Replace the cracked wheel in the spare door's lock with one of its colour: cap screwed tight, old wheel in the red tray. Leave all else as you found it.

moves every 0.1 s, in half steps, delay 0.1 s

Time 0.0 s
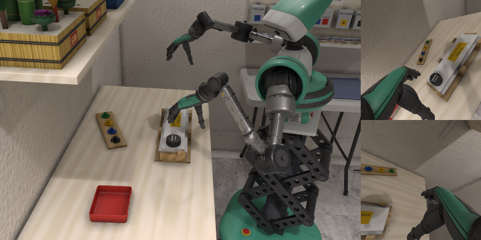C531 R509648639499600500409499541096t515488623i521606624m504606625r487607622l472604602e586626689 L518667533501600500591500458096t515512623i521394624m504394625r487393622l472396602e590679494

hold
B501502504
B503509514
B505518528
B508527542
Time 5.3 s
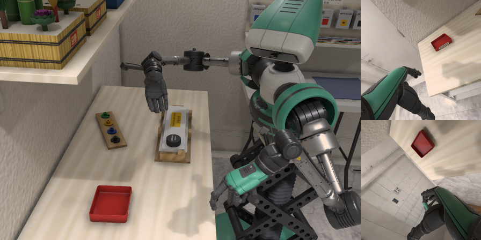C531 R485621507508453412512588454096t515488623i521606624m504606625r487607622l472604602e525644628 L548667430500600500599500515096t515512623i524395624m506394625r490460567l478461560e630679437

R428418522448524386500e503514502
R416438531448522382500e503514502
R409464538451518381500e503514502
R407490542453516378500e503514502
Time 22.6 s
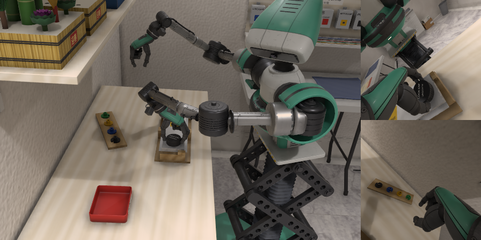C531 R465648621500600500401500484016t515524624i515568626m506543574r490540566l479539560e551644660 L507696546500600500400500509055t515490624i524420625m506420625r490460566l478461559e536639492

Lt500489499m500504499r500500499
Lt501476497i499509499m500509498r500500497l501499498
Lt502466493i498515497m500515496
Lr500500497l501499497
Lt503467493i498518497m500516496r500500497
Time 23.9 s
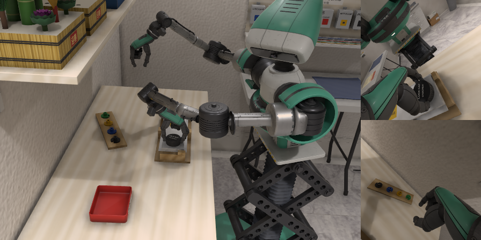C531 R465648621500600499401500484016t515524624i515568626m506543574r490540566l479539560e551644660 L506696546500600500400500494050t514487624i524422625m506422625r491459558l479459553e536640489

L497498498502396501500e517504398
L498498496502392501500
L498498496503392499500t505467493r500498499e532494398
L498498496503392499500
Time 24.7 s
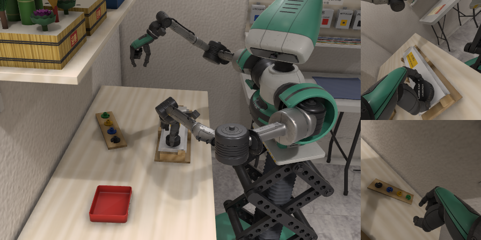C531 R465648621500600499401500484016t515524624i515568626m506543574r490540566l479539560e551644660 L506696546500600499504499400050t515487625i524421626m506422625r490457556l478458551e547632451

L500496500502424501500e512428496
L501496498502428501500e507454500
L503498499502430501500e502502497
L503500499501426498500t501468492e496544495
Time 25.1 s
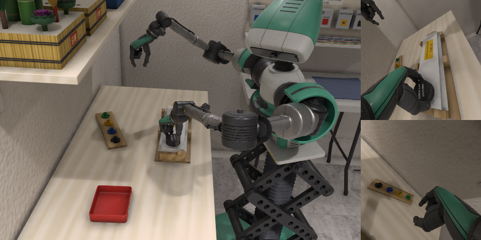C531 R465648621500600500401500484016t515524624i515568626m506543574r490540566l479539560e551645660 L506696546500600499555499416050t516487625i524422626m506422625r490457556l478458551e549624450

L500498500503414499500
L500498500502400501500
L499498502502394501500
L499498502500394500500e460512577
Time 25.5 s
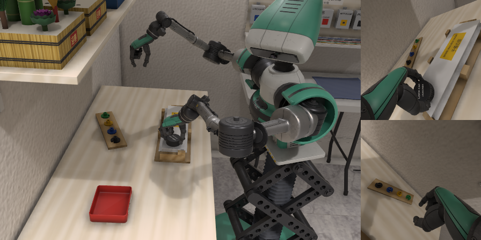C531 R465648621500600500401500484016t515524624i515568626m506543574r490540566l479539560e551644660 L506696546501600500590499457050t515487624i524422626m506422625r490457556l478458551e546629453

L502498501500394500500
L502498501500392500500e465504596
L502498501501392498500
L502498501499396497500e479502592
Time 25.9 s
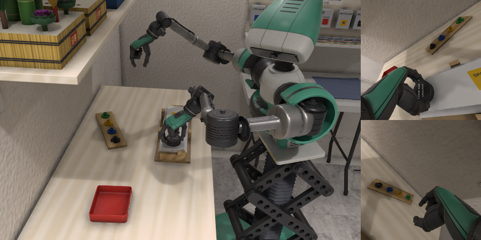C531 R465648621500600500401500484016t515524624i515568626m506543574r490540566l479539560e551644660 L506696546500600501595500532050t514487624i524422626m506422625r490457556l478458551e539632470

L503498502499408497500e487480579
L503498502500426500500t503475496i499514498m500512497e493464569
L502498504500448500500t501492499i500505499m500504499
L502498501501468498500t500501500i500499500m500499500
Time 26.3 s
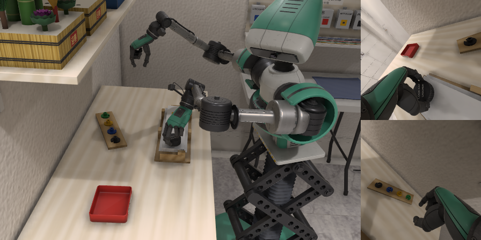C531 R465648621500600500401500484016t515524624i515568626m506543574r490540566l479539560e551644660 L506696546499600500556500583050t514487624i524422626m506422625r490457556l478458551e536630486

L502500501501488498500t500501500i500499500m500499500
L500498500500504500500t500502500i499498500m500499500e499508497
L502498501500526500500t500502500i500498500m500498500e500508481
L500500500500548500500t501505500i500495500m500495500r500501501l500501501
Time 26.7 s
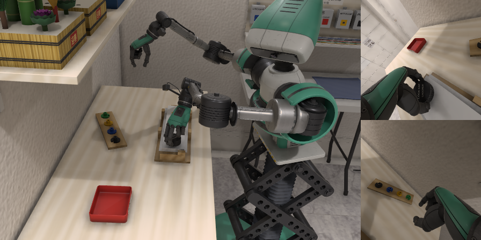C531 R465648621500600500401500484016t515524624i515568626m506543574r490540566l479539560e551644660 L506696546499600500545500589055t513490624i524420626m506420625r490457556l478458551e536630488

L498500499500574500500t501507500i500491500m500489500r500501502
L498498499500594500500t501505500m501491500r500502506l501502505
L501498498499604502500i500496500m501496500r500501504l500501503e520468421
L501498498499604502500t501500500r500502504l501501506
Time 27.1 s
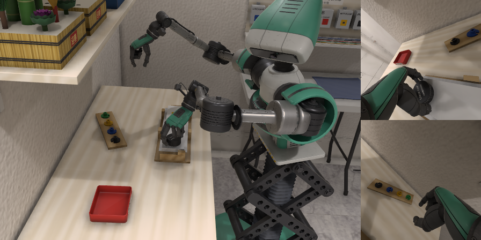C531 R465648621500600499401500484016t515524624i515568626m506543574r490540566l479539560e551645660 L506696546500600500582500557070t514495624i524411626m506410626r490458558l478459553e537628478

L501498498500604500500r500502503e532478412
L501500498500604500500m500501500r500502503l501501504
L498500499500606500500r500500502l500500502
L498498499500604500500r500500502l500500501e536492437
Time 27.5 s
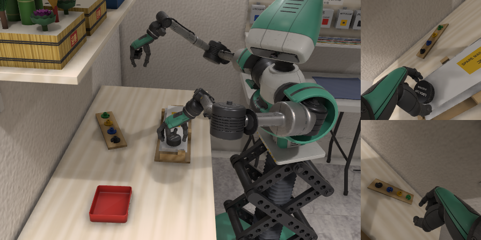C531 R465648621500600499401500484016t515524624i515568626m506543574r490540566l479539560e551644660 L506696546500600500599500486070t515496624i524411626m506411626r490461563l479461558e543623461

L499498497500592500500r500499501
L498498499502580501500r500499501
L498500499501574498500r500499501
L498500499501574498500
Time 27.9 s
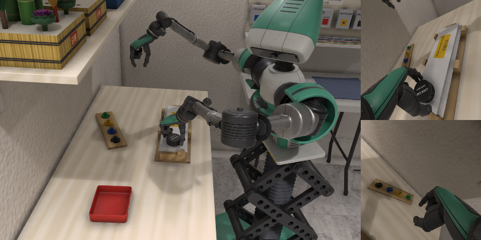C531 R465648621500600500401500484016t515524624i515568626m506543574r490540566l479539560e551644660 L507696546500600499568499426070t515496624i524411626m506411626r490460565l479461559e548622451

L497500501502572501500
L498500499502576501500e494582499
L499500497500586500500e486596515
L502502497498598499500
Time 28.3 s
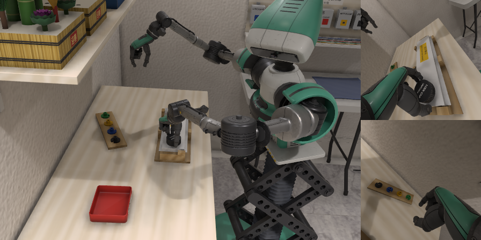C531 R465648621500600500401500484016t515524624i515568626m506543574r490540566l479539560e551644660 L506696547500600500521500402070t515496624i524411626m506411626r490460566l479461559e548630450

L502502501499604502500
L501500503500606500500
L501500503500606500500e461508591
L502500501499606502500
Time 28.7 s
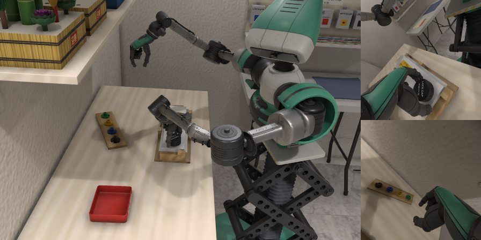C531 R465648621500600500401500484016t515524624i515568626m506543574r490540566l479539560e551644660 L506696546500600500451500413070t515496624i524411626m506411626r490460566l479461559e542642462

L502500501498606503500e470482603
L502498501497600501500t500496500i500502500m500504500
L500498500496588502500t500495500i500504500m500505500
L500500500496570502500t500495500m500505500e493486566
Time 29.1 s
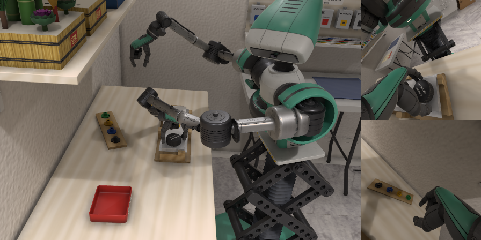C531 R465647621500600500401500484016t515524624i515568626m506543574r490540566l479539560e551644660 L506696546501600501405501469069t515495624i524411626m506412626r490460566l479461559e537640482

L498500499496548502500t500495500i500504500m500505500
L498500499497528501500t500495500i500504500m500505500
L498500499499512502500t500495500i500504500m500505500
Lt500496500i500504500m500505500
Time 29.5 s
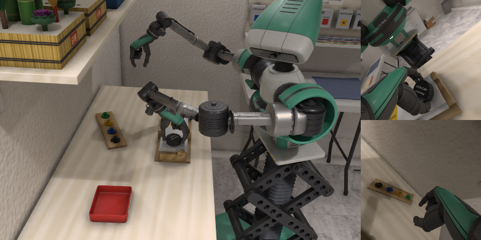C531 R465648621500600500401500484016t515524624i515568626m506543574r490540566l479539560e551644660 L506696546501600500400501508056t516488624i524417626m506419626r490460566l479461559e536639492

L501498498t499501500i500505500m500501500
Li500505500
Lt500499500i500501500m500502499
L500500500500494500500t501485498i499505499m500507498r500500499l500500499
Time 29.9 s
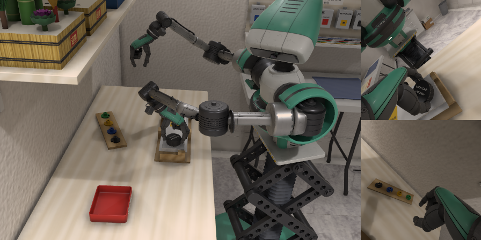C531 R465648621500600500401500484016t515524624i515568626m506543574r490540566l479539560e551644660 L506696546500600500400500508055t515489624i524420626m506419626r490460566l479461559e536639491

L500500500500474500500t502473495i499510498m500513497r500500497l500500497
L500500500500448500500t503466493i498515498m499516496l501500497
L498498499500420500500t502468493i499515498r500500497e507506431
L498498499500400500500t502467492i498516497m499518495r500500497l501499498
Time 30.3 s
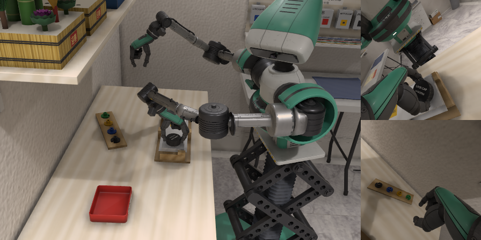C531 R465648621500600499401500484016t515524624i515568626m506543574r490540566l479539560e551644660 L506696546500600500401500490051t515486624i524421625m506420625r490460563l479461557e536640487

L498498499502392501500t502468492l500500498e522502394
L501498498503390499500r500500497l500500498
L499498497503390499500r500500497l500500498e537490396
L498498499502390501500
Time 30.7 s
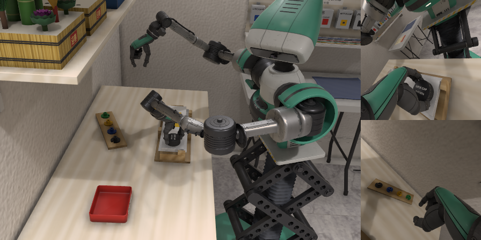C531 R465648621500600499401500484016t515524624i515568626m506543574r490540566l479539560e551644660 L506696546500600499434499425050t515486624i524421625m506420625r491460560l479460555e540640467

L498496499502390501500r499499498l500499498
L498496499503396502500e533438443
L498496499503408502500
L498496499502420501500i499517497r500499498l500499499
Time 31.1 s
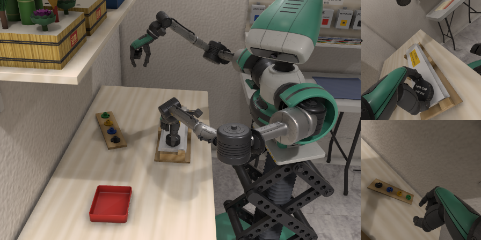C531 R465648621500600500401500484016t515524624i515568626m506543574r490540566l479539560e551645660 L507696546500600500514499401050t516485624i524421625m506420625r490459558l479459552e548629450

L500496500502426501500e508456498
L500496500500426500500e503502495
L501496498503422499500
L498498499503414499500r500498499l500500499
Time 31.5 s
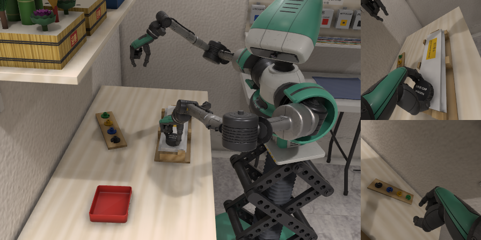C531 R465647621500600499401500484016t515524624i515568626m506543574r490540566l479539560e551644660 L507696546501600499558499418050t515485624i524421625m506420625r490458556l478458551e549625450

L499496502502402501500
L499496502502394501500
L499496502502390501500
L500498500500390500500e460508588
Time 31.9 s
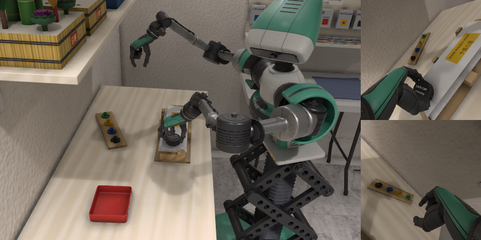C531 R465648621500600500401500484016t515524624i515568626m506543574r490540566l479539560e551644660 L506696546501600501598499482050t515486624i524421625m506420625r490457555l478458551e542630460

L502498501500390500500
L502498501500390500500
L502500501498390499500e478512594
L502498501498400499500e486478588
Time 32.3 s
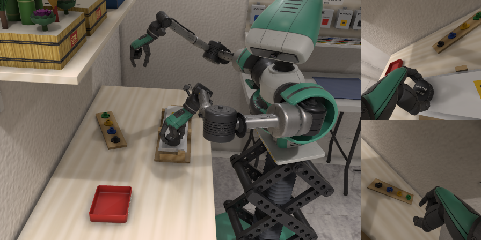C531 R465648621500600500401500484016t515524624i515568626m506543574r490540566l479539560e551644660 L506695546500600501587500549050t515486624i524421625m506420625r490457555l478458550e538633474

L502498501498420499500e493478569
L502496501500446500500
L503496499501474498500
L501494498
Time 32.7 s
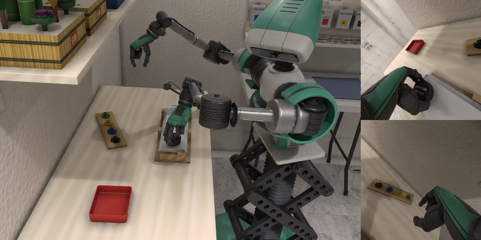C531 R465648621500600500401500484016t515524624i515568626m506543574r490540566l479539560e551644660 L506695546499600500545500589050t515486624i524421625m506420625r490457555l478458550e536630488

hold
hold
hold
hold
L500486500
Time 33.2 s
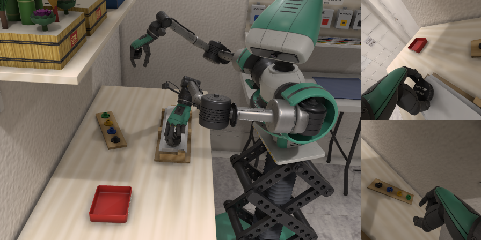C531 R465648621500600500401500484016t515524624i515568626m506543574r490540566l479539560e551644660 L506694546500600500542500591050t515486624i524421625m506420625r490457555l478458550e536631488

R502500497 L501470498500502500500e502468501
R507504488500496500500 L501454491500508500500e506440490
R516510474500492500500 L502448478499518502500e512426477
R530522450502484501500 L502460454500538500500e519436439
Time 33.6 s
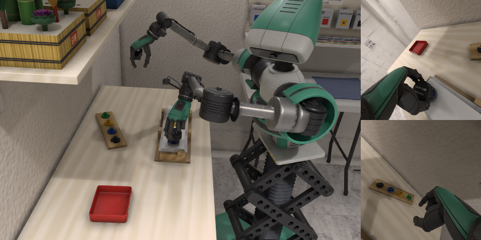C531 R466648620500600500402500482016t515524624i515568626m506543574r490540566l479539560e552644660 L506688545500600500546500589050t515486624i524422625m505420625r490457555l478458550e536624488

R544534428502474501500 L502480436500556500500e526456408
R552542410500466500500 L503494422500566500500e536474384
R556544401500464500500 L503496418500568500500e550486376
R560550398501462498500 L503498410498566499500e564506364
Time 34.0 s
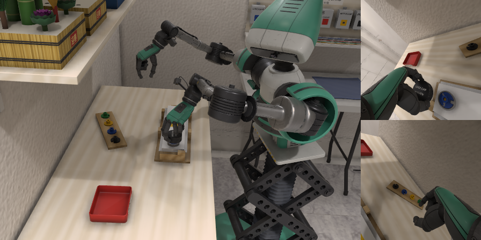C531 R476657601499600501408500461016t515524624i515568626m506543574r490540566l479539560e554647661 L507684529500600500581500559050t515486624i525422625m505420625r490457555l478458550e544614463

R560548398498462499500 L501496409499566502500e580510364
R560550398498466499500 L502498417499566502500e591514373
R560546398498470499500 L503496427499566502500e598518393
R561546399500470500500 L505496430497566501500e602520410
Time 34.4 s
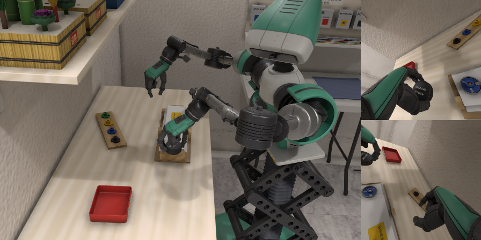C531 R486666582499600501419500441016t515524624i515568626m506543574r490540566l479539560e553652659 L507683514500600501598500520049t515486624i525422625m505420625r490457555l478458550e557616442

R560550398500468500500 L502498431498566499500e603528422
R559548400498466499500 L499498432498564499500t503468492i497515497m501518496e597530437
R557550403498468499500 L500500434500558500500e585528453
R550548414500476500500 L502498450499544502500e560518471
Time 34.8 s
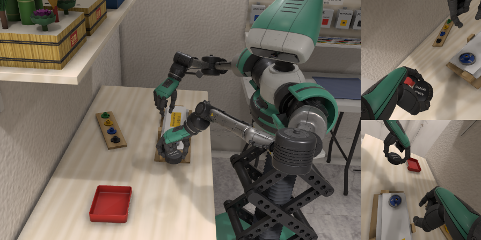C531 R498677561500600500435500424016t515524624i515568626m506543574r490540566l479539560e547659652 L507683500501600500597499474050t515486624i524422625m506420625r490457555l478458550e577621426

R542544427500486500500 L503498469499528502500e535510484
R530532450 L501498487500514500500e514504492
R519522469498498499500 Le505500499
R508512486 L500500500
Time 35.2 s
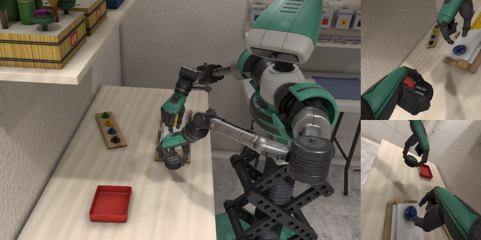C531 R506685547500600501442500418017t515524624i515568626m506543574r490540566l479539560e543666643 L507683494500600501590500457050t516486624i524422625m506421625r490457555l478458550e587624422

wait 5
L502498501
R502498501
hold
hold
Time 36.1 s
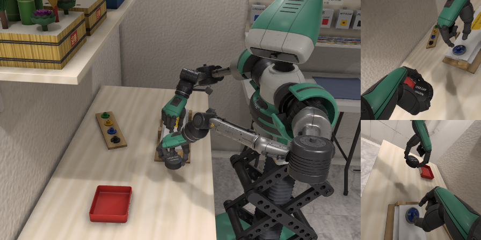C531 R507686546500600500443500418017t515524624i515568626m506543574r490540566l479539560e543667642 L507683495500600500590500457050t516486624i524422625m506421625r490457555l478458550e587623422

hold
R495512504
R491524506
R491534506
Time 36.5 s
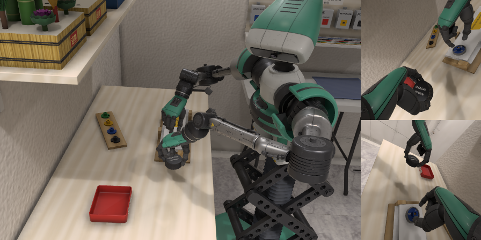C531 R506688547500600500443500418017t515524624i515568626m506543574r490540566l479539560e543667643 L507683494500600500590500457050t516486624i524422625m506421625r490457555l478458550e587623422

R492536505t500504500i500496500
R496530502t500506500i500493500
R497516501
R500508500t500505500i500493500
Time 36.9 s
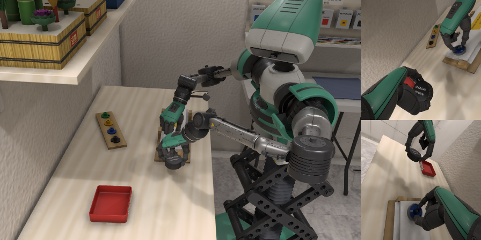C531 R505694548500600500443500418009t515529624i515563626m506543574r490540566l479539560e546669644 L507683495500600500590500457050t516486624i524422625m506421625r490457555l478458550e587623422

Rt500504500i501493500
R502502501t500504500i500498499
Rt500505500
Rt500503499i501492498
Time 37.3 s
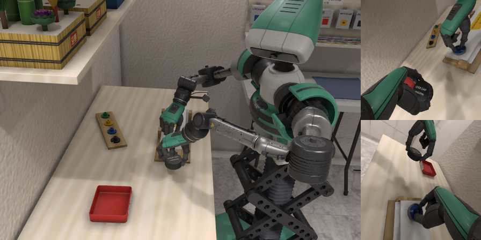C531 R505695548500600500443500418005t515533625i515562626m506543574r490540566l479539560e546670644 L507683494500600501590500457050t516486624i524422625m506421625r490457555l478458550e587623422

Rt501506498i502487497m500500498r500500498l500500498
R500498500t501510496i503482495m500500497r500500497l501500497 L501500498t501468492m500517496
R500486500t501511496m500500497 L502500489
R500472500t501512496i502485495m500500497r500500497l501501497 L506500475
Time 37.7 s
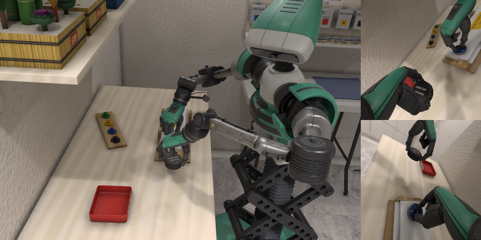C531 R505695547500600500443500418004t515532624i516559626m506544572r490540564l479539558e546670644 L507683494500600500590500457050t516486624i524422625m506420626r490457555l478458550e587623421

R499458495m500500497r500500497 L509498454
R492454483499500502500i502487496m500500497l500500498 L513498436
R475470457497504505500m500500497r500500497l500500498 L514500424
R458488430494506506500 L514502419
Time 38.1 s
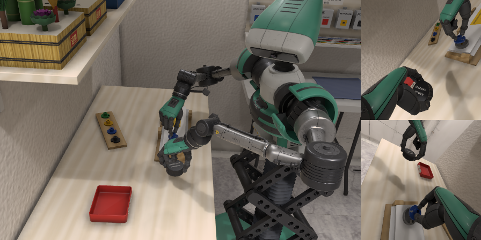C531 R503687545499600499442499418004t515532624i516558626m506544569r490540561l479540555e543668642 L509683484500600501590500457050t515486624i524422625m506420626r490457555l478458550e595627419

R447502409491508506500m500500497r500501497l500501498 L514500419498500499500
R442506399489508507500 L512500426
R440508395488508509500m500500497r500501498l500501498 L510500445
R437506396489510510500 L507500465
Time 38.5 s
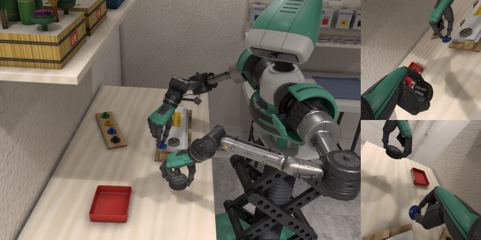C531 R492687526495600493438492422004t515532624i516558626m506544566r490541558l478541553e534671626 L511683468500600500590500457050t515486624i524422625m506420626r490457555l478458550e607631417

R437508396488510512500 L505498484
R438508394488510512500m500501498r500501499l500501499
R440508395488510512500e485490409
R440506395488508512500e491482408
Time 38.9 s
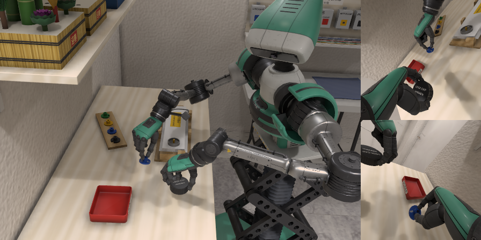C531 R478689504488598487434482427005t515532624i516558626m506545564r490542557l478542551e530672606 L512683465500600500590500457050t515486624i524422625m506420626r490457555l478458550e610632417

R440508395488508512500r499501499e498480403
R441510396489510510500e503474399
R448520408490508508500e501462409
R455524424e502452424 L500500500
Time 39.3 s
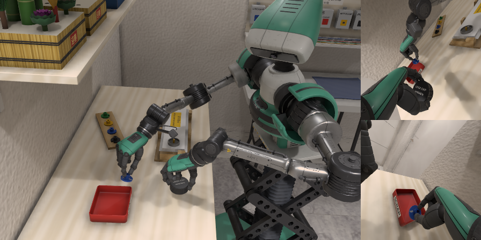C531 R465691482481596482431474432005t515532624i516558626m506545563r490543556l478542551e528667585 L512683465500600500590500457050t515486624i524422625m506420626r490457555l478458550e610632417

R466520449497502505500e502454443
R479516469e502468462
R489508487e501484482
hold
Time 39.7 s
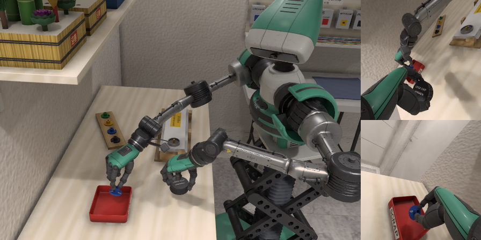C531 R459695472479596480431471433005t515532624i516558626m506545563r490543556l478542551e528657572 L512683465500600500590500457050t515486624i524422625m506420626r490457555l478458550e610633417

hold
R499500502
R499502502
R492510505e498496503
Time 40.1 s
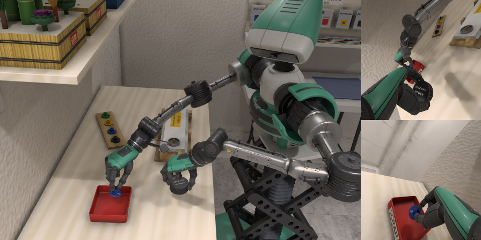C531 R459695472478596480431471434005t515532624i516558626m506545563r490543556l478542551e528657572 L512683465500600500590500457050t515486624i524422625m506420626r490457555l478458550e610632417

R487522511e495492504
R479536515e495488504
R477546519e496492502
R483552516e502498497
